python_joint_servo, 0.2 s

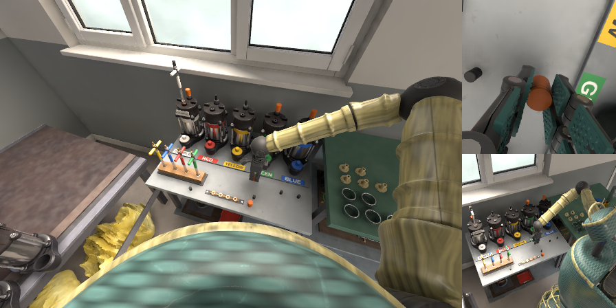R joints 101 34 49 116 -98 -54 7, 606 -110 72, 0 0 -100, 97 -26 0, 22. Torso joints 660. Base. Camera 127 2 824, 64 2 -77, 3 -100 0
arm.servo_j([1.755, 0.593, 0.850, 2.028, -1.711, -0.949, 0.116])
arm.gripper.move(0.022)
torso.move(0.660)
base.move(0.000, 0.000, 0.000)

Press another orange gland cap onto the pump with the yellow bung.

arm.servo_j([1.826, 0.610, 0.882, 2.048, -1.621, -0.998, 0.071])
arm.gripper.move(0.013)
torso.move(0.659)
